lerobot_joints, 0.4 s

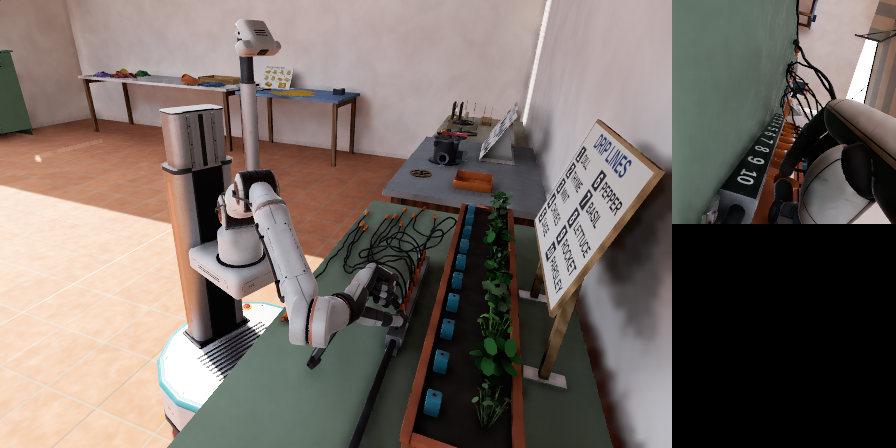R joints 24 54 56 13 139 118, 738 -22 857, 55 74 -38, -78 62 9, 0, tips 23 53 155, 26 78 158, 9 64 89, -14 61 79, -31 59 72. Torso joints 306. Base. Camera 1108 -687 1420, -60 68 -43, 74 67 3
{"j1.pos": 24.2, "j2.pos": 54.1, "j3.pos": 55.9, "j4.pos": 13.3, "j5.pos": 138.6, "j6.pos": 118.1, "grip.pos": 0, "thumb_x.pos": 22.9, "thumb_y.pos": 52.6, "thumb_z.pos": 154.9, "index_x.pos": 25.9, "index_y.pos": 78.3, "index_z.pos": 157.7, "middle_x.pos": 9.2, "middle_y.pos": 64.2, "middle_z.pos": 88.6, "ring_x.pos": -14.4, "ring_y.pos": 61.2, "ring_z.pos": 79.1, "little_x.pos": -31.1, "little_y.pos": 59.1, "little_z.pos": 72.2, "t1.pos": 306.1, "forward.pos": 0.0, "left.pos": 0.0, "turn_left.pos": 0.0}

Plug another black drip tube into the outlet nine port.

{"j1.pos": 24.1, "j2.pos": 53.8, "j3.pos": 55.7, "j4.pos": 13.1, "j5.pos": 139.0, "j6.pos": 118.4, "grip.pos": 0, "thumb_x.pos": 26.1, "thumb_y.pos": 64.6, "thumb_z.pos": 149.9, "index_x.pos": 28.0, "index_y.pos": 66.8, "index_z.pos": 151.1, "middle_x.pos": 9.2, "middle_y.pos": 63.7, "middle_z.pos": 89.0, "ring_x.pos": -14.6, "ring_y.pos": 61.6, "ring_z.pos": 78.4, "little_x.pos": -30.1, "little_y.pos": 58.8, "little_z.pos": 72.8, "t1.pos": 305.9, "forward.pos": -0.1, "left.pos": -0.1, "turn_left.pos": 0.0}
